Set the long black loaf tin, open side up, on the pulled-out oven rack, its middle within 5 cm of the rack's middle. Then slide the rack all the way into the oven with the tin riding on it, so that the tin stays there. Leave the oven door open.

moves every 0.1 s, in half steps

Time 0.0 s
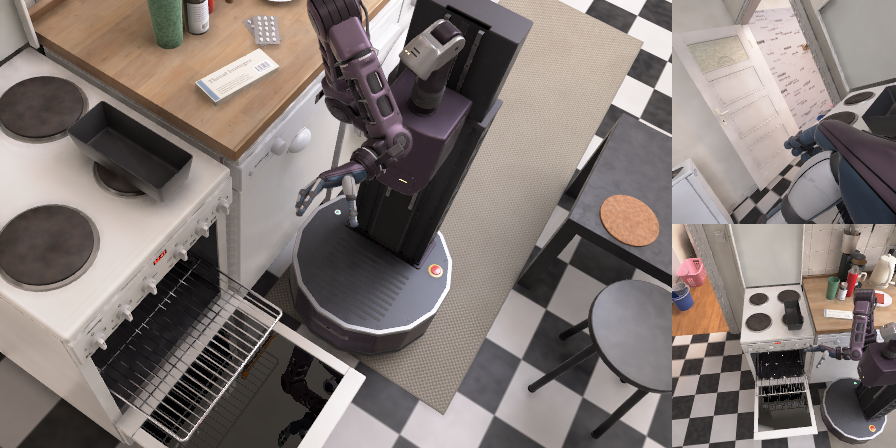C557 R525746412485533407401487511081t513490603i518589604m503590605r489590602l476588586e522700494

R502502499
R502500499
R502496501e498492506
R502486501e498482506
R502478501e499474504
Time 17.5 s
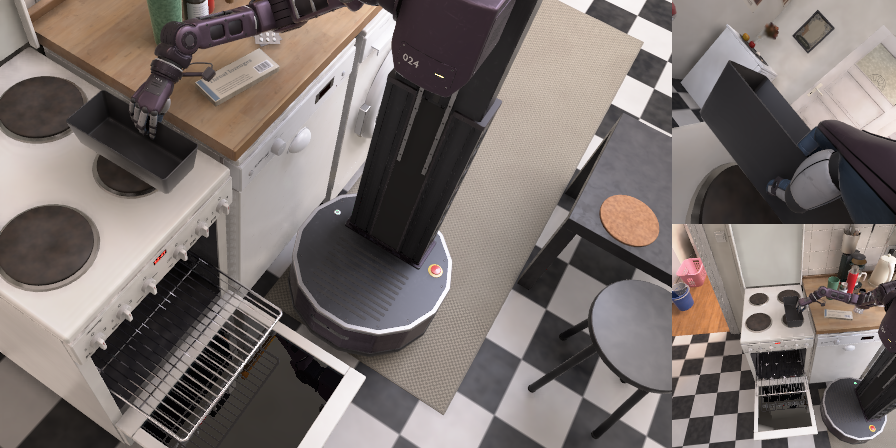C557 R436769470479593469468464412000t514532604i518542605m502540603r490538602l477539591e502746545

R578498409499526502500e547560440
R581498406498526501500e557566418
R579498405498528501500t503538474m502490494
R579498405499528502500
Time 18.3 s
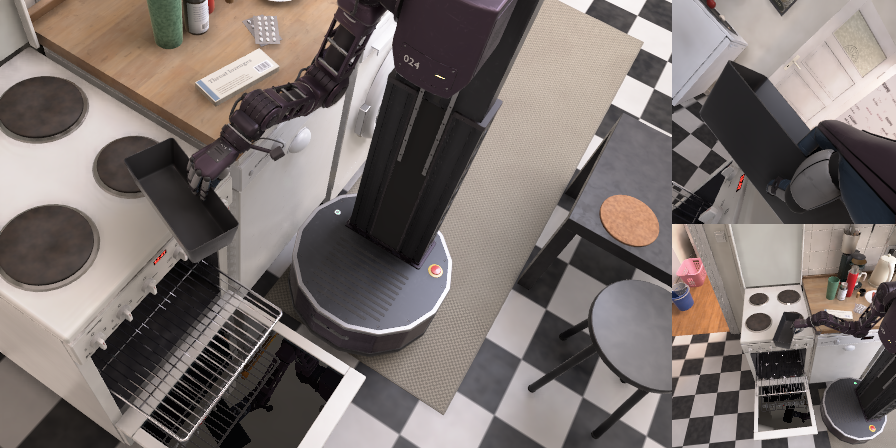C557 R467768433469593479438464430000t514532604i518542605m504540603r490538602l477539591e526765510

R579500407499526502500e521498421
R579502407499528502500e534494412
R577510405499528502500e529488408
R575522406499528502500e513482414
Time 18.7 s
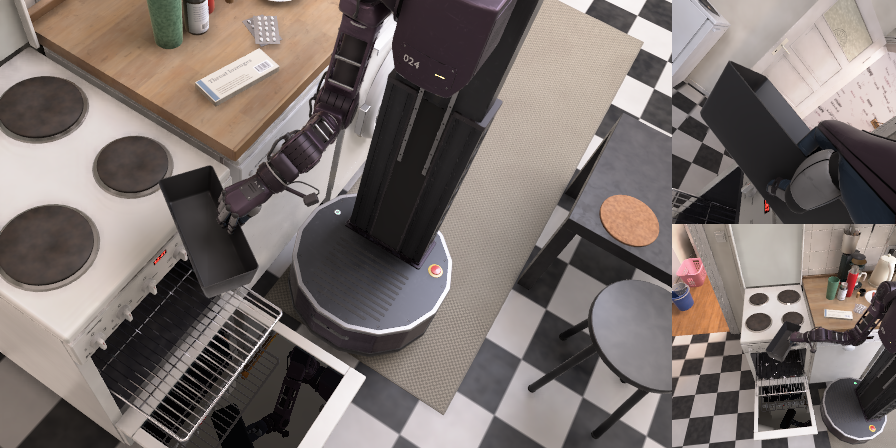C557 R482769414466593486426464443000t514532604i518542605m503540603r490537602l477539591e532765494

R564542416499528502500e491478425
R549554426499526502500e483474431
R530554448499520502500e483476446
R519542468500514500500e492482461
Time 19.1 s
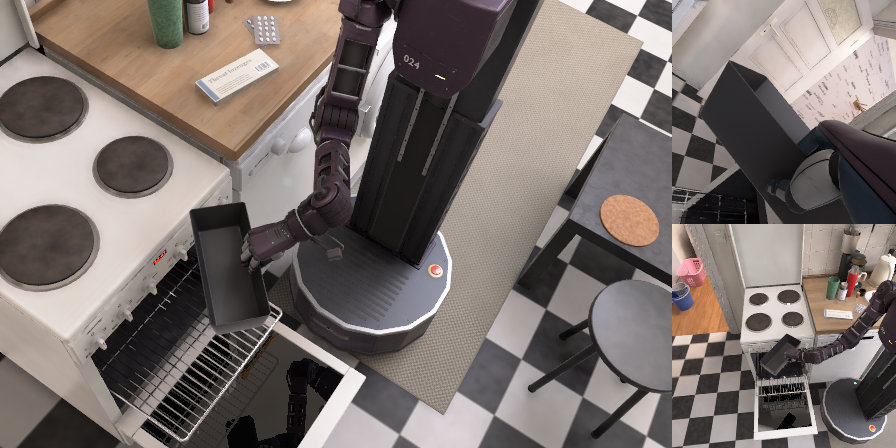C557 R492779399463593493418464457000t514532604i518542605m503540603r490538602l477539591e530760480

R510524486e497490481
R505508495
hold
hold
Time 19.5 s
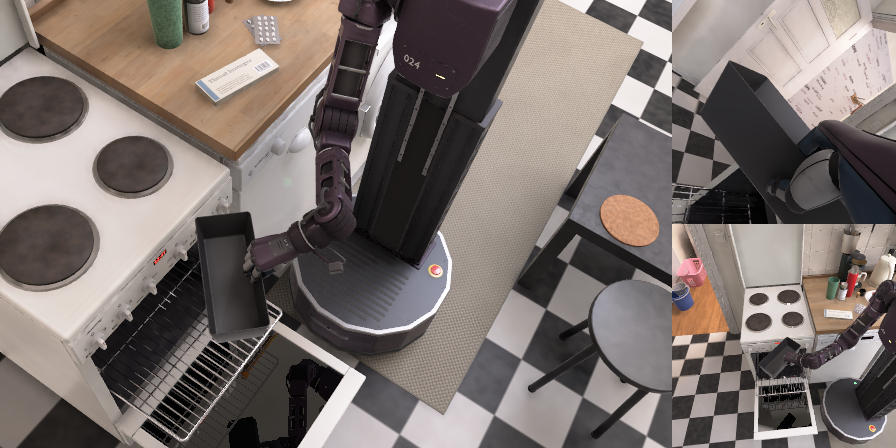C557 R493782397464593494416464459000t514532604i518542605m503540603r490538602l477539591e530759478

hold
R502498501499500502500
R504500501
R504504501e499506498
R504512501e499512498
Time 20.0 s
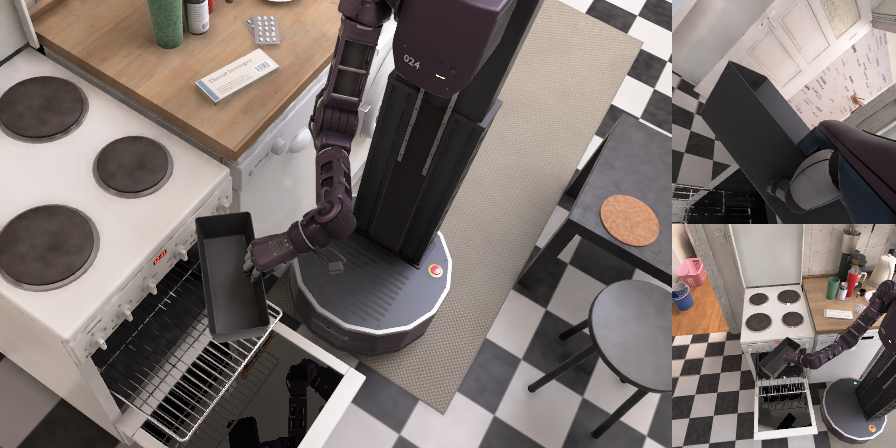C557 R493783397464593494416464459000t514532604i518542605m503540603r490538602l477539591e530759478

R502518501e499520498
R502526501e501528498
R502534501t502538475i497475486m501490493e501536496
R502538501e501540496
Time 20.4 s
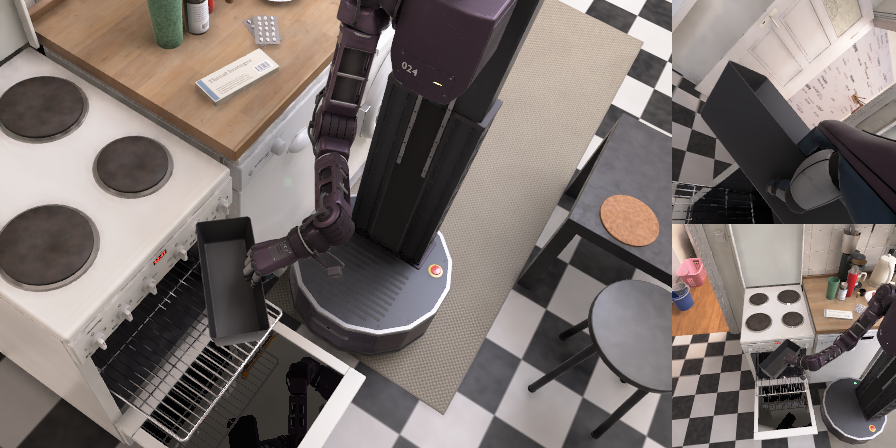C557 R493788398464593494416464459000t514532604i518542605m503540603r490538602l477539591e530765478

R502544499e499542498
R502550499m500492495r501494496e501544498
R502556501e500546500
R504550501e500546500
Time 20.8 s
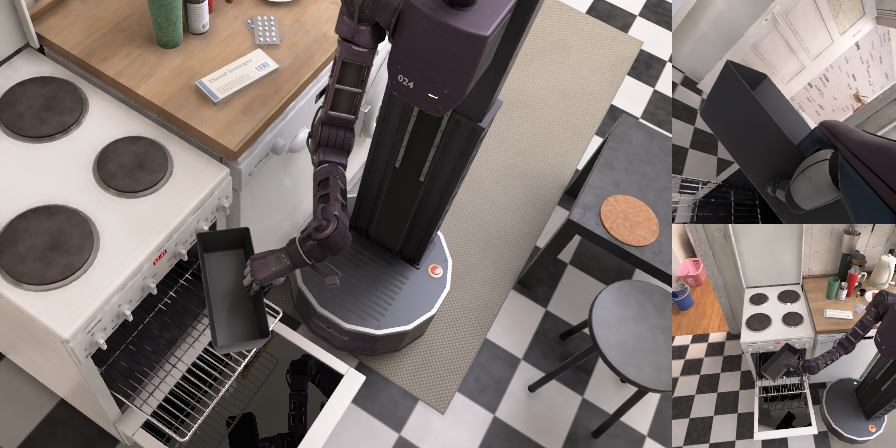C557 R493798397464593494416464459000t513532604i518542605m505540603r490538602l477539591e530773478

R504546501e498544499
R502542501e501542498
R502540501e501542498
R502540501e501542498
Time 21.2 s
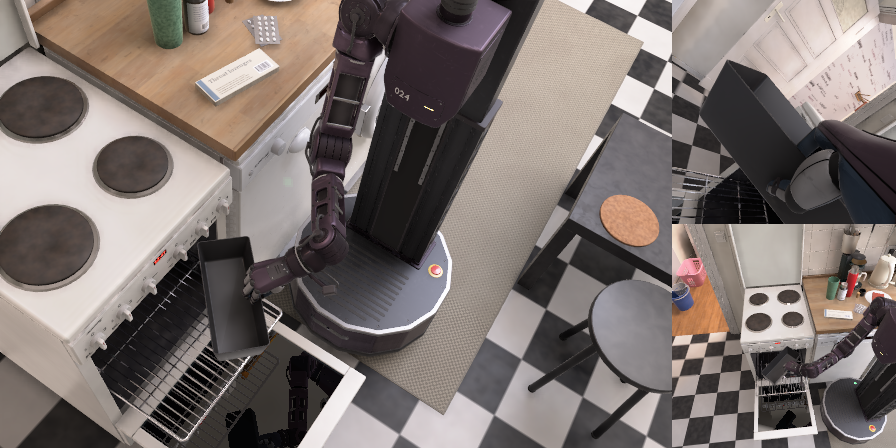C557 R493807397464593494416464459000t513532604i518542605m505540603r490538602l477539591e530782478

R504538501e499542498
R502542501e499542498
R502542501e501542498
R502542501e501542498
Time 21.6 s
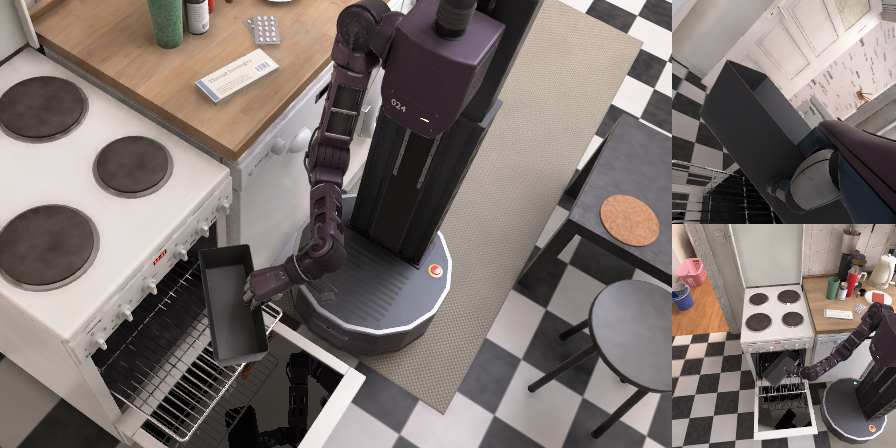C557 R493816397464593494416464459000t514532604i518542605m505540603r490538602l477539591e530791478

R502540501e501542498
R502540501e499542498
R502540501e499542498
R502540501e499542498
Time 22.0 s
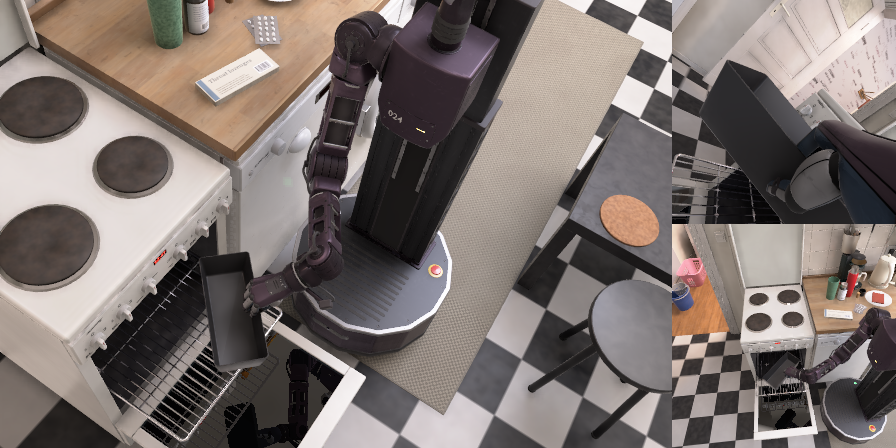C557 R493824397464593494416464459000t514532604i518542605m505540603r490538602l477539591e530799478

R502542501e501542498
R502542501e501542498
R504542499e501542498
R504542499e499542498
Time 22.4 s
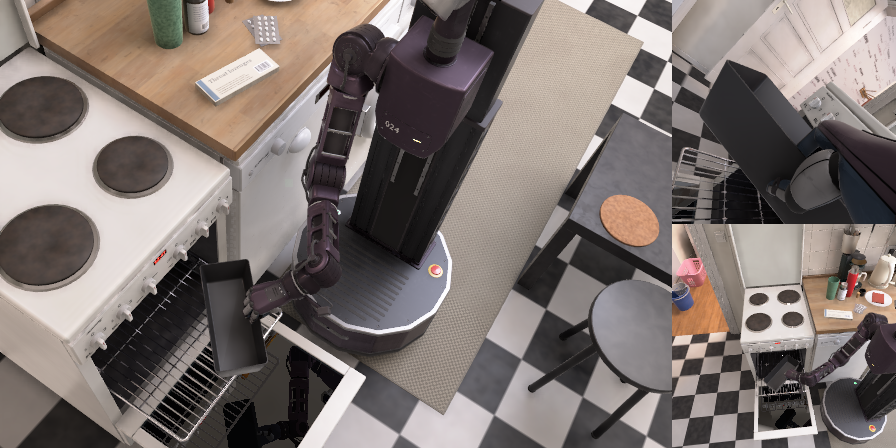C557 R493833397464593494416464459000t514532604i518542605m505540603r490538602l477539591e530808478

R502542501e499542498
R500540500e501542498
R502540501e501542498
R504542501e501544498
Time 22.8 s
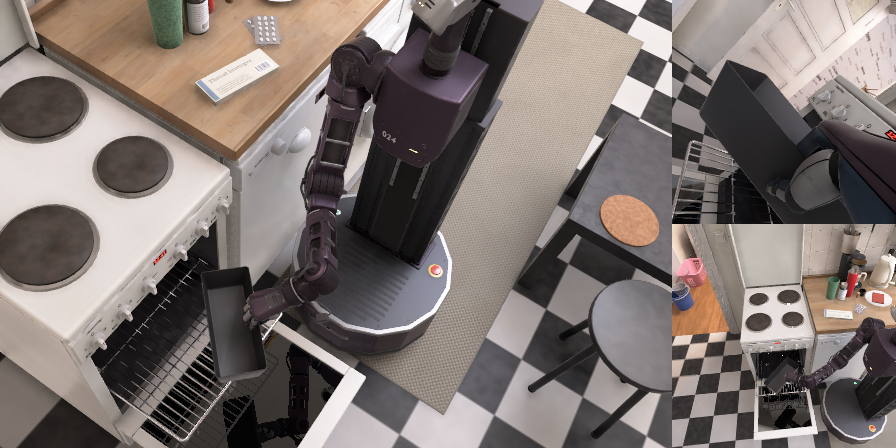C557 R493840397464593494416464459000t514532604i518542605m505540603r490538602l477539591e530816478

R502540501e499544498
R502544501e499544498
R502542501e499544498
R502542501e501544498
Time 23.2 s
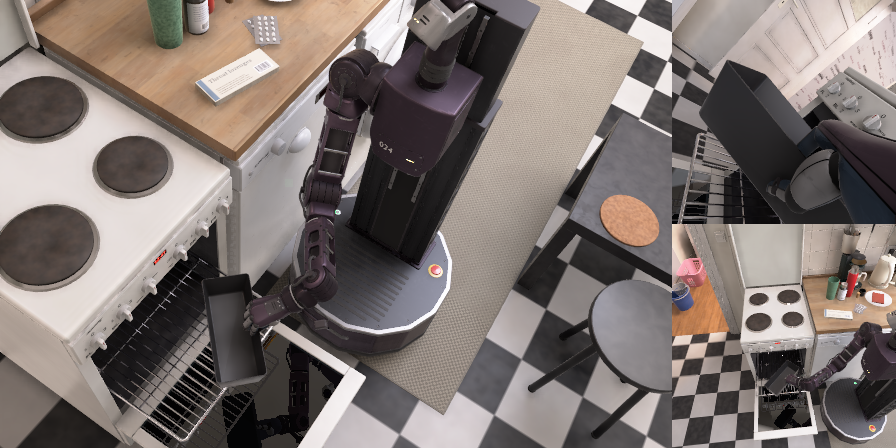C557 R493850397464593494416464459000t514532604i518542605m505540603r490538602l477539591e530825478

R502544501e501544498
R502546501e501544498
R502544501e501544498
R502540501e499544498
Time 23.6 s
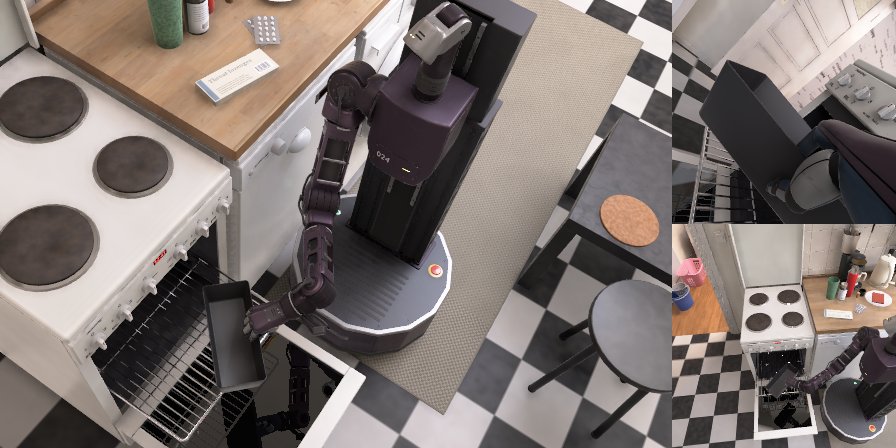C557 R493859398464593494416464459000t514532604i518542605m505540603r490538602l477539591e530834478

R502542499e499544498
R502544499e499544498
R500544500e501544498
R502542501e501544498
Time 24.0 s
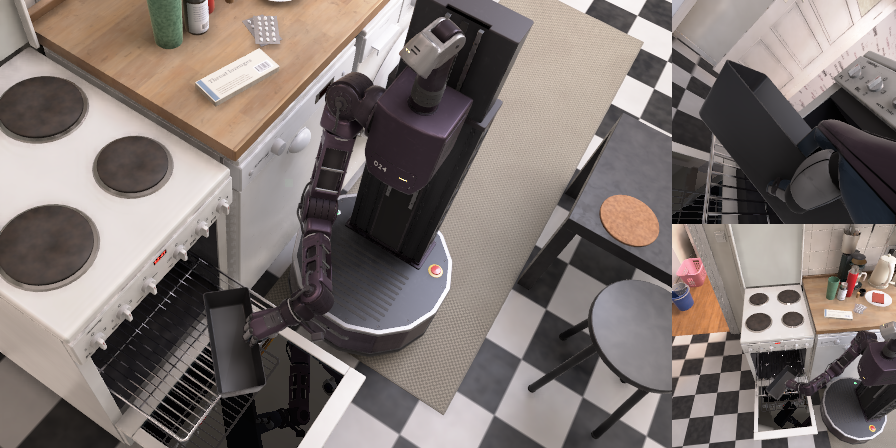C557 R493868397464593494416464459000t514532604i518542605m505540603r490538602l477539591e530843478

R502542501e501544498
R502542501e501544498
R502540501e499542498
R502536501e499542498
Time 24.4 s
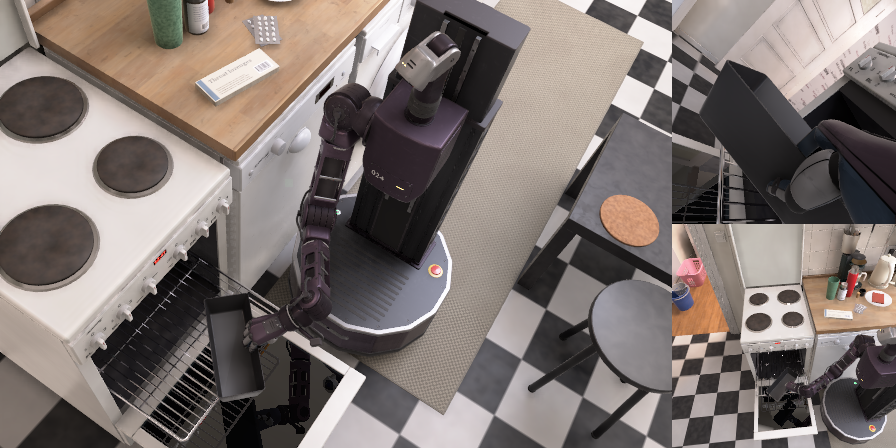C557 R493877398464593494416464459000t514532604i518542605m505540603r490538602l477539591e530852478

R502526501i497476486m500491494e499538496
R500518500e499526496
R502510501e499514498
R502506501m501490493
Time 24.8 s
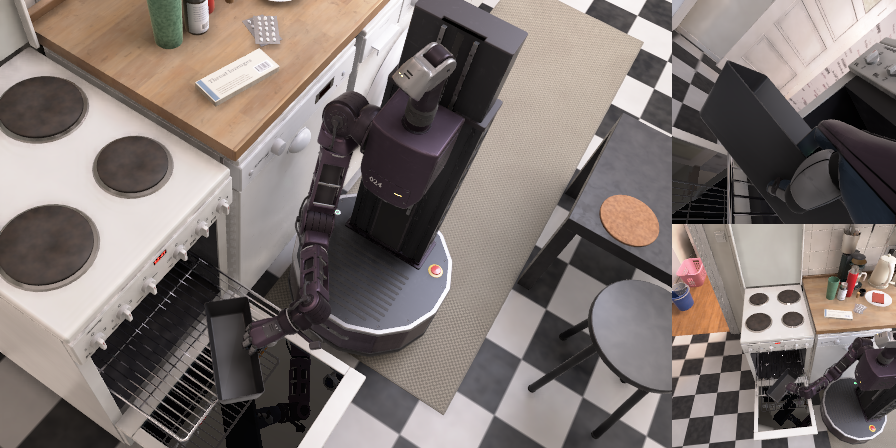C557 R493881397464593494416464459000t513532604i518542605m503540603r490538602l477539591e530858478

R502502501
hold
hold
R481504507499508502500
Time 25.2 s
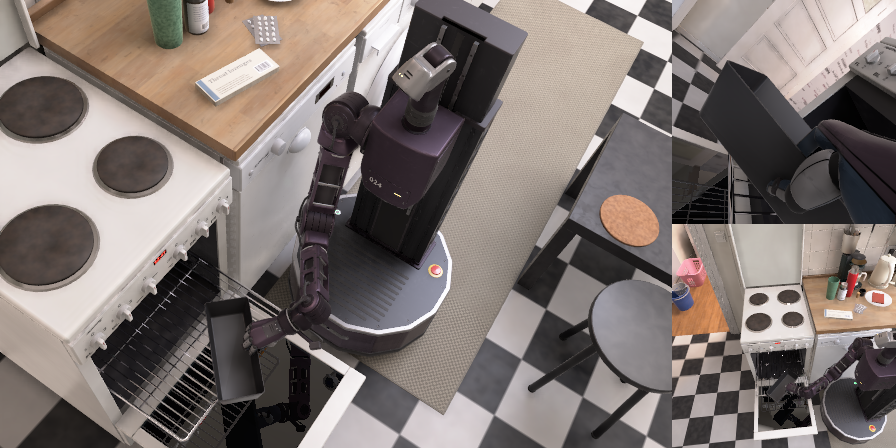C557 R493881398464593494416464459000t513532604i518542605m504540603r490538602l477539591e530858478

R458506516499516502500
R431510527499526502500
R410514534500532500500
R398518541500538500500e473488485
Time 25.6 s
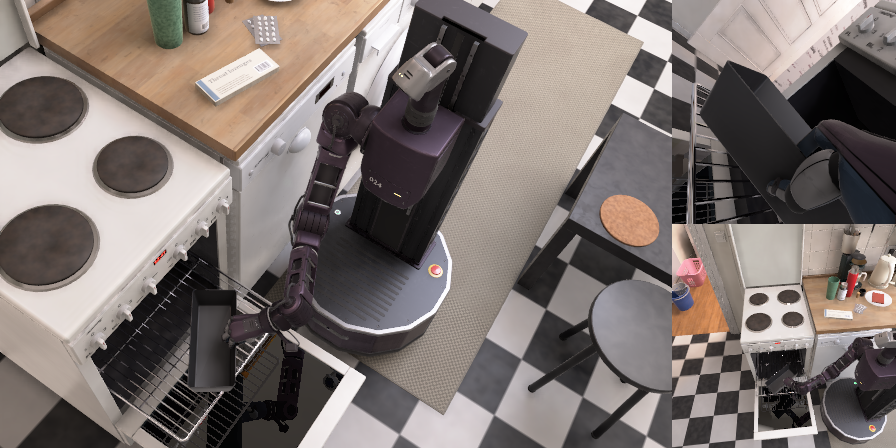C557 R478884403464593501410465476000t513532604i518542605m504540603r490538602l477539591e526857477

R394516542498540501500e473482478
R396518540499538502500e470478473
R401516538499536502500e469472469
R421522531500528500500e472476474
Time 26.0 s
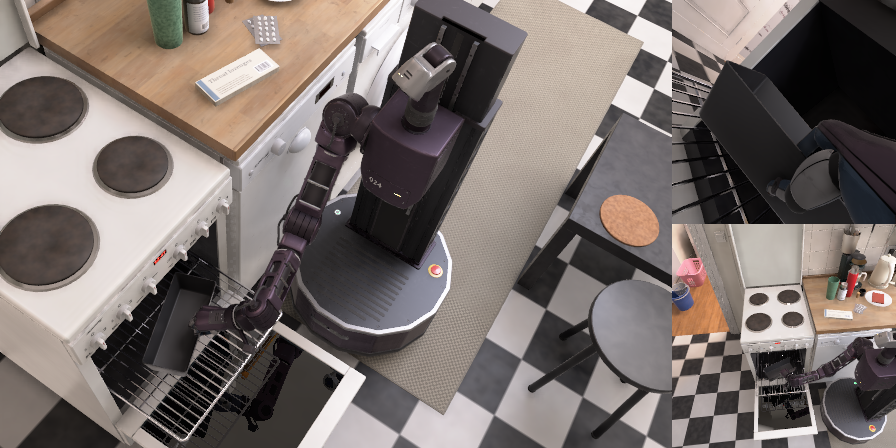C557 R457888412465593510406465500000t513532604i518542605m504540603r490537602l477539591e520852472

R449524521499518502500
R470528513499510502500
R481528507499506502500
R491528504
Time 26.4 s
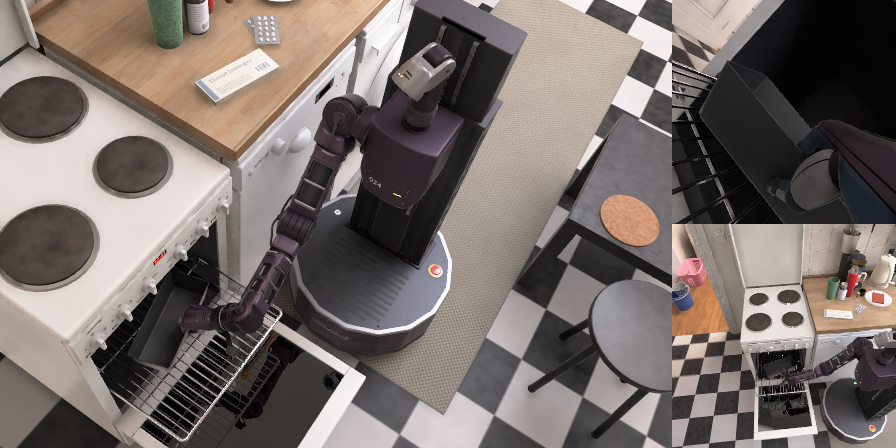C557 R451894414466593512406465507000t513532604i518542605m504540603r490538602l477539591e516849469

R495526505
R499516502
R500506500
hold
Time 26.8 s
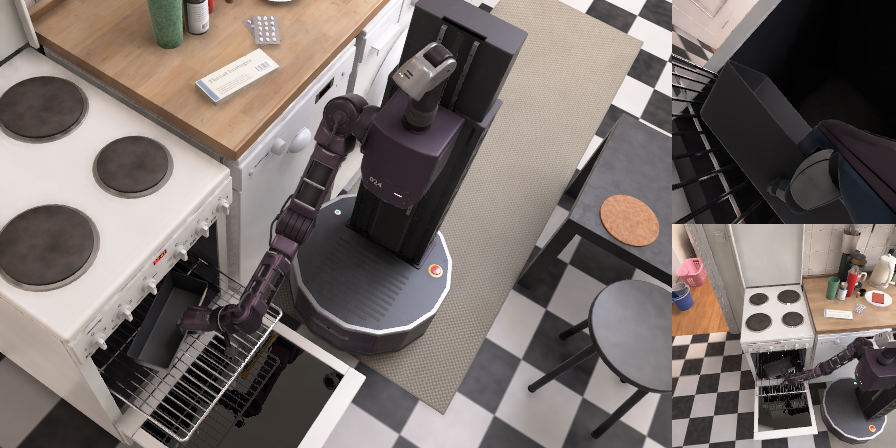C557 R450896414466593511407465507000t513532604i518542605m504540603r490537602l477539591e516849469

hold
R502506501
Rt500522490i499487494m500495497r501497499
Rt500499500i500499500m500499500r500499500
R500504500t500498500i501502500m500502500r500502500l500502500
R500502500t500496500i501504500m500504500r500503499l499504500
R502496501t500491500i501513501m500510501r499514500l499511501
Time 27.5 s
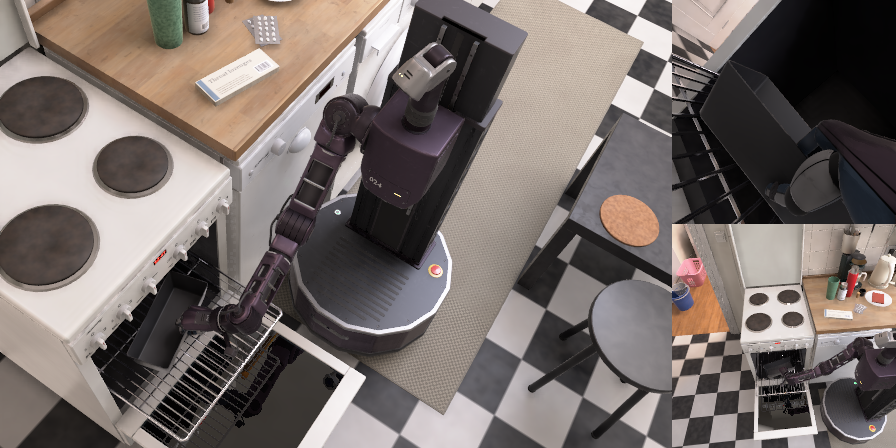C557 R450896414466593511407465507002t514529604i517544605m504542603r490539602l477540591e516849469

R502490501t499478499i500523499m500520501r499531501l499525501
R504478499t499469500i501533499m500529502r500533501l498532501
R507460498t499468499i500534498m500533502r501537500l499533496
R516440496500498500500t500480499m500525502r501522500l501521495
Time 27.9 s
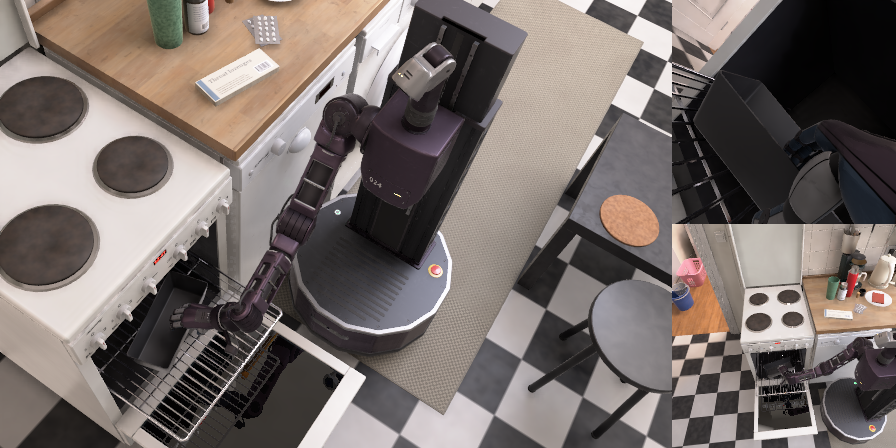C557 R451891414466593512407465507064t512498605i518578606m504572606r489576604l474575592e516850470

R525422492500494500500m500517499r500514499l502511495e526512503
R538432481498486501500l502507496
R550466468497474503500r500502499e521516516
R556502459497466505500e507518527
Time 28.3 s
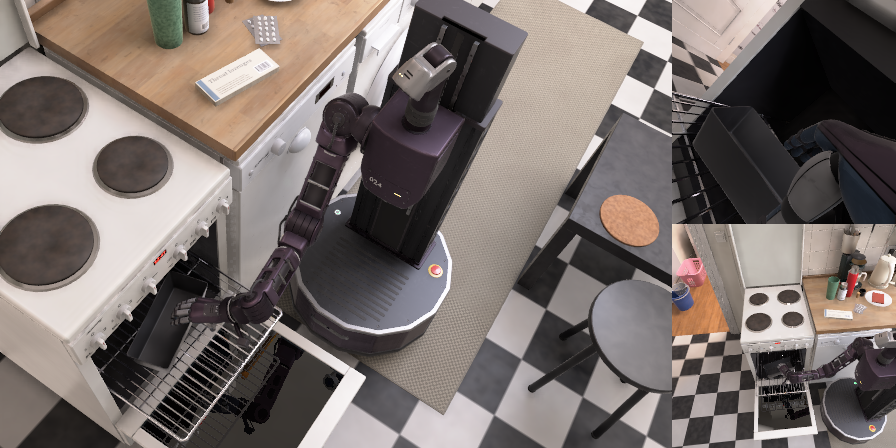C557 R458879411464593507407464498081t513490603i517589604m504589605r489590603l477587586e521853472

R559518458495462505500
R559520456495462503500
R558520455495460503500
R558520453495460503500
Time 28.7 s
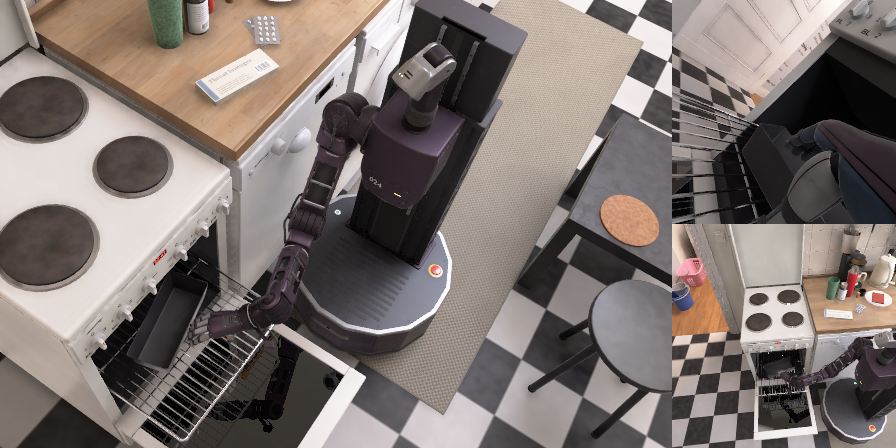C557 R469882402462592494411462475081t513490603i517589604m504589605r490590602l477588586e524856477

R558520455493460504500
R558520455493462504500e497508518
R557520457493462504500e481504518
R552526460495462503500e480500513
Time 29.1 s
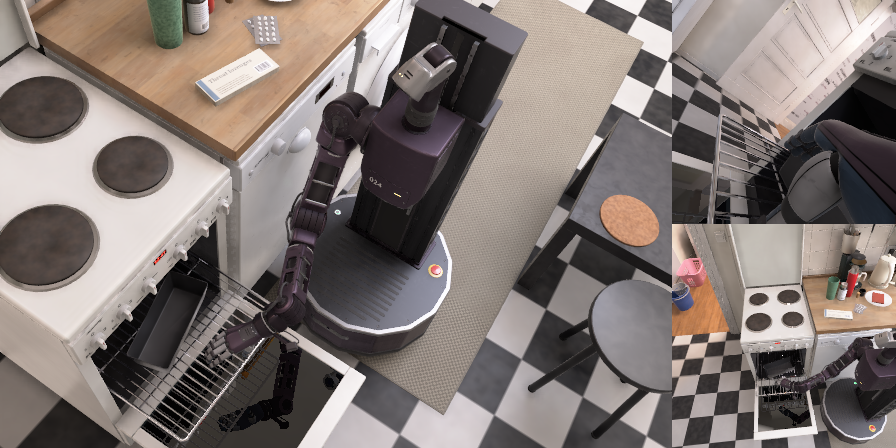C557 R481885392462590480422457454081t513490603i517589604m504589605r490590602l477588585e524858480

R549534463495464503500
R535546470496472501500
R519558484496482501500
R503562497498490499500
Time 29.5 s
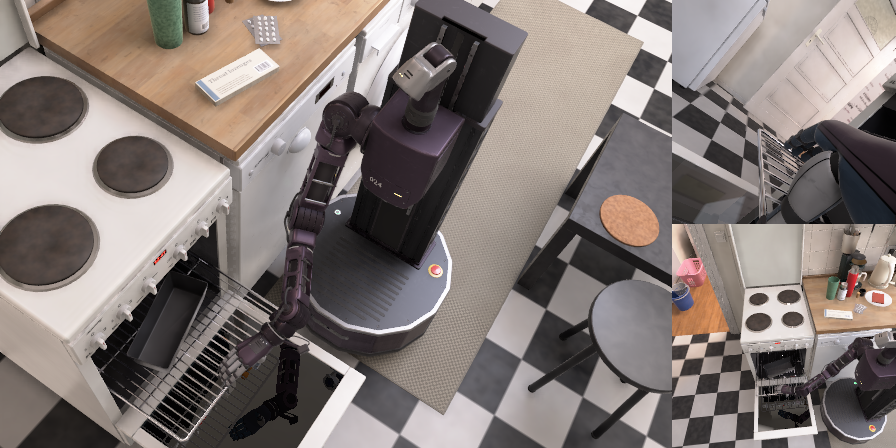C557 R488894386466589470433455441081t513490603i517589604m504589605r490590602l477588585e523858481

R497554503
R495538503
hold
hold
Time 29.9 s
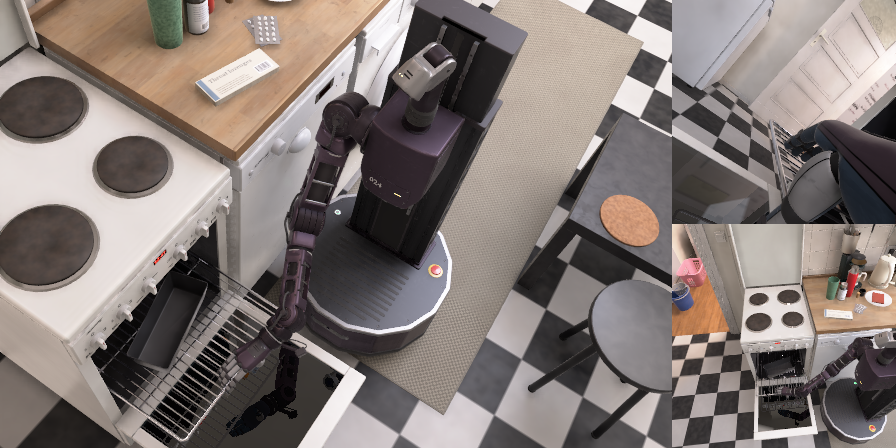C557 R487902387467589470434455440081t513490603i517589604m504589605r490590602l477588585e523857480

hold
R500502500
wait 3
R498504499
hold
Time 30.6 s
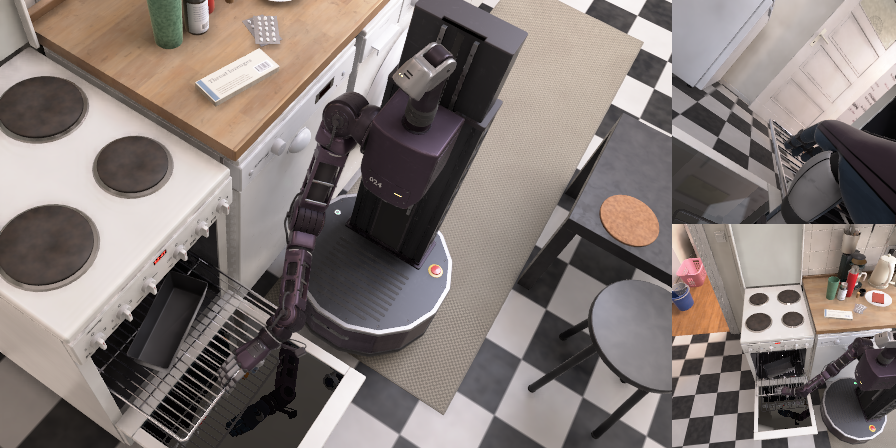C557 R487902387467589470434455440081t513490603i517589604m504589605r490590602l477588585e523857480

hold
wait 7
R488502507
R473502517
R460502526500506500500
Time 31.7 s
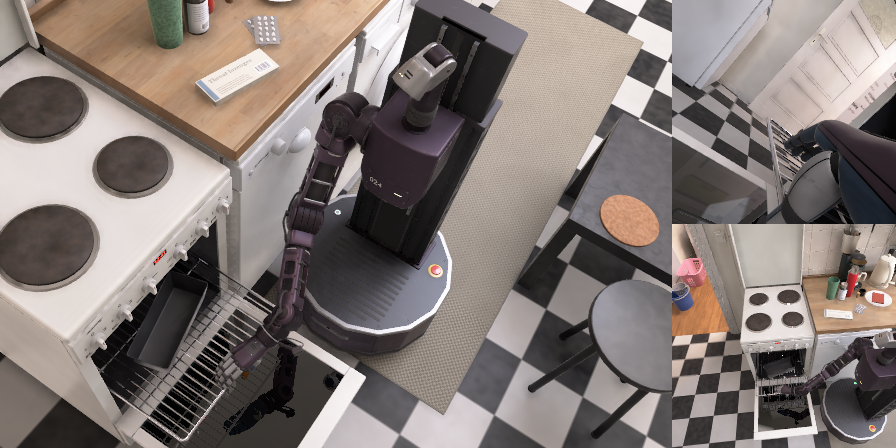C557 R484902388467589469434455440081t513490603i517589604m504589605r490590602l477588585e522858481

R452502533500512500500
R442502538499522502500
R427504549499530502500t496501500
R424504552500536500500t495501500e480496507
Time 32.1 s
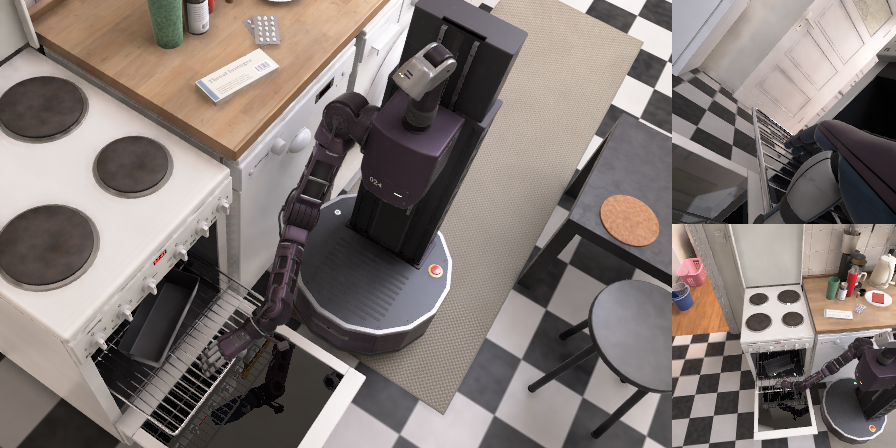C557 R473902396463589474427455450081t516488603i517589604m504589605r490590602l477588585e519858484

R424502552502536501500
R424502550501536502500t495502500
R422502552501536502500t495502500
R423502550500536500500t495503501
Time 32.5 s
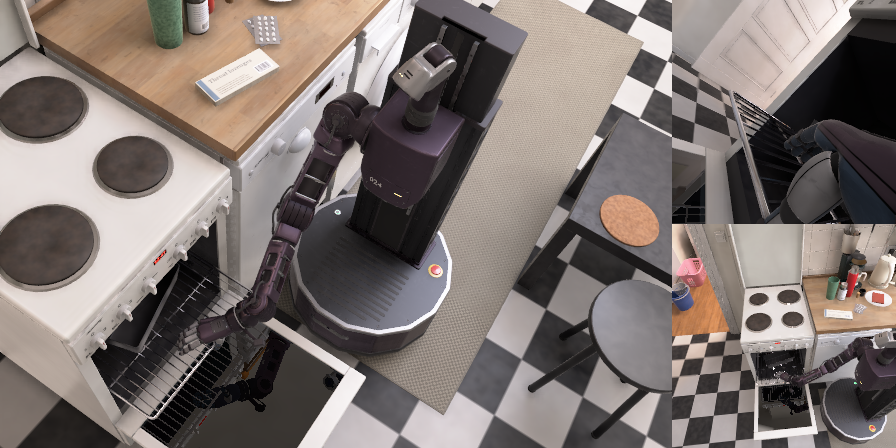C557 R458902407457589484416455470081t514488602i517589604m504589605r490590602l477588585e516856483

R423502548500534500500
R425502548500534500500t496505501
R423502550501536502500
R423500550501536502500t499506502
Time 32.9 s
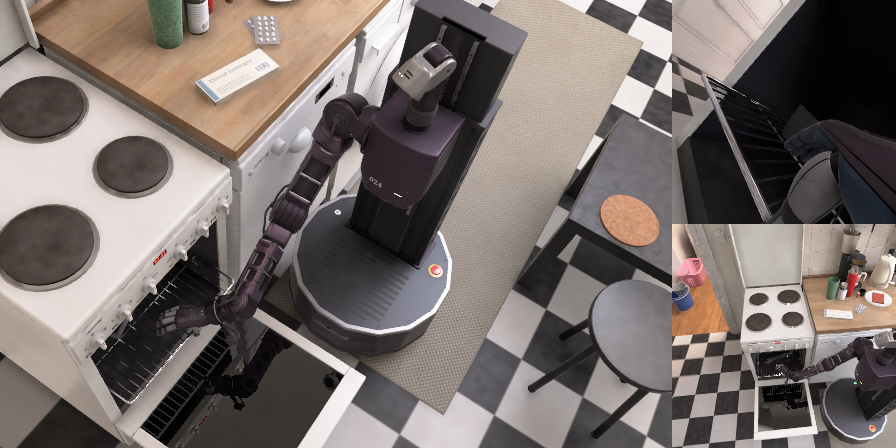C557 R442902417455589495411455491081t510487602i517589604m504589605r490590602l477588585e511853480

R425500548500534500500t500506502
R435500541500528500500t501507502
R446500533500522500500
R461500523502514501500t501506501
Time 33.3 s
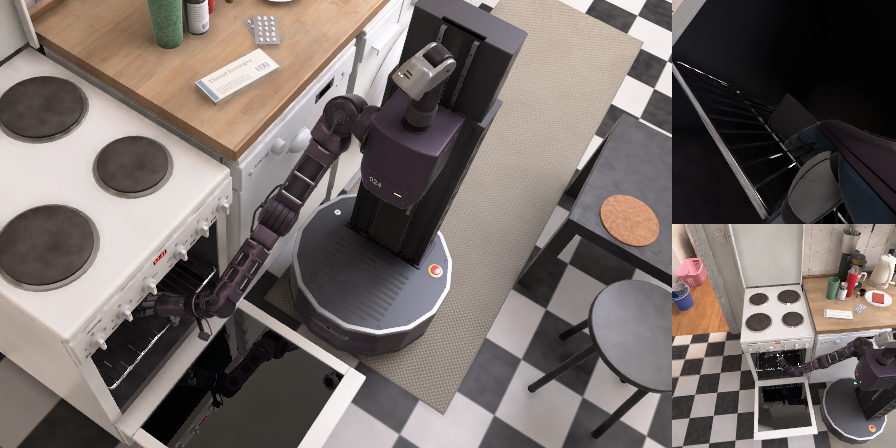C557 R429902426455589504411455509081t511490603i517589604m504589605r490590602l477588585e504845473

R471500517t501505501
R478502513t502505501
R478500511
Rt501504501
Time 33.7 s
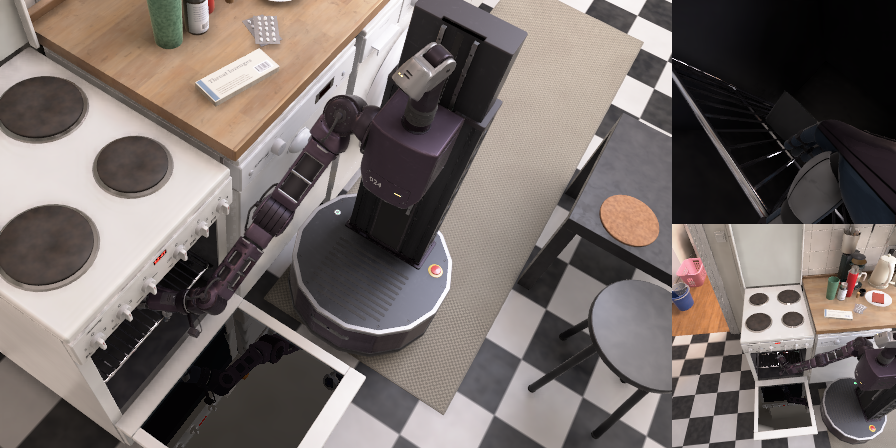C557 R424902429455589506411455511081t513491603i517589604m504589605r490590602l477588585e501842471

R491500504t500503500
R493502502499500502500t499504500
Rt498504500
hold
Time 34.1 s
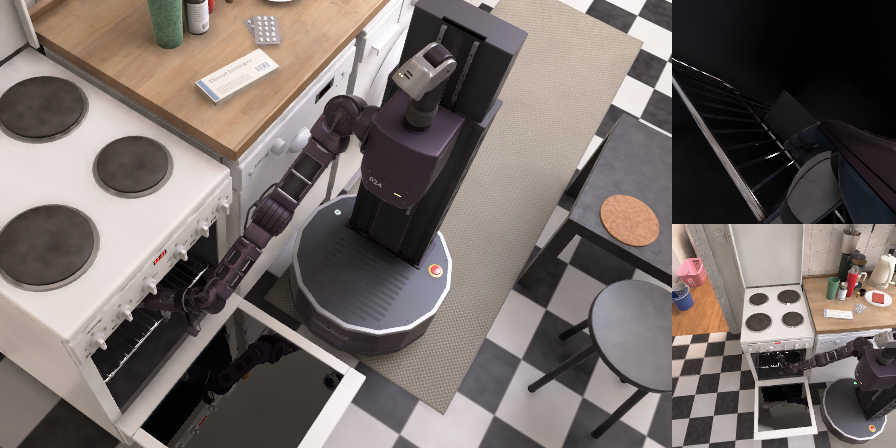C557 R424902429455589506411455511081t515489602i517589604m504589605r490590602l477588585e501842471

Rt497505501
Rt496505501
Rt496505501
R505500495500498500500
R518498486500492500500t496505501
R538494473500486500500t496505501
